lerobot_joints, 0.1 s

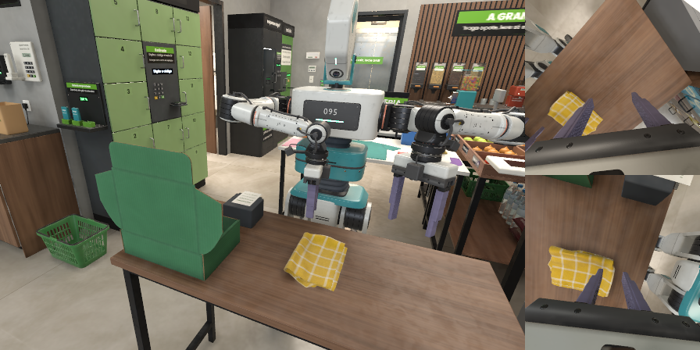R joints 96 11 -99 103 95 -81 -4, 369 16 117, 0 0 -100, -100 -10 0, 45. L joints 97 59 -88 105 93 -95 13, 459 293 192, 6 1 -100, 56 83 4, 90. Torso joints 404. Base. Camera 1186 205 558, -85 -38 -36, -42 91 2
{"right_j1.pos": 96.3, "right_j2.pos": 11.0, "right_j3.pos": -98.7, "right_j4.pos": 102.9, "right_j5.pos": 94.6, "right_j6.pos": -81.3, "right_j7.pos": -4.4, "right_grip.pos": 35, "left_j1.pos": 97.3, "left_j2.pos": 58.7, "left_j3.pos": -87.9, "left_j4.pos": 105.3, "left_j5.pos": 93.3, "left_j6.pos": -95.0, "left_j7.pos": 12.8, "left_grip.pos": 70, "t1.pos": 404.4, "forward.pos": 0.0, "left.pos": 0.0, "turn_left.pos": 0.0}

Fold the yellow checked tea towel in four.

{"right_j1.pos": 93.7, "right_j2.pos": 7.0, "right_j3.pos": -100.2, "right_j4.pos": 99.7, "right_j5.pos": 91.8, "right_j6.pos": -79.4, "right_j7.pos": -1.1, "right_grip.pos": 35, "left_j1.pos": 97.3, "left_j2.pos": 58.7, "left_j3.pos": -87.9, "left_j4.pos": 105.3, "left_j5.pos": 93.3, "left_j6.pos": -95.0, "left_j7.pos": 12.8, "left_grip.pos": 70, "t1.pos": 404.4, "forward.pos": -0.2, "left.pos": 0.0, "turn_left.pos": 0.0}
